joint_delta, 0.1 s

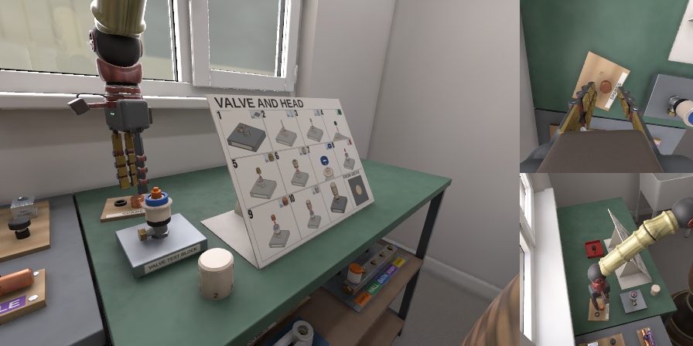R joints 22 46 25 59 0 49 79, 711 -278 850, 0 0 -100, -98 19 0, 46. Torso joints 249. Base. Camera 241 48 1046, 42 -85 -31, -89 -45 4

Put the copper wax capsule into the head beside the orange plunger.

R499518502491500490501500 B500500500
